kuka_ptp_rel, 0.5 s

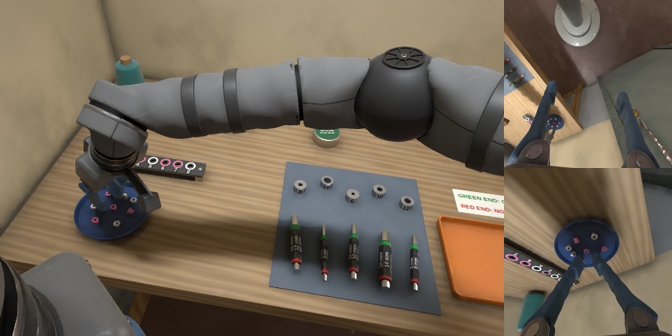R joints 81 8 -96 47 -126 70 -158, 774 -73 41, 41 3 -91, -8 100 0, 18. L joints 101 42 -77 123 -117 128 -149, 390 143 290, 0 0 -100, 13 99 0, 124. Camera 306 113 576, 43 -55 -72, -76 -64 4

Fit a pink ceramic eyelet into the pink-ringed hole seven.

R: PTP_REL {A1 -0.99, A2 -0.48, A3 -0.06, A4 -1.09, A5 -0.02, A6 -1.09, A7 0.07}
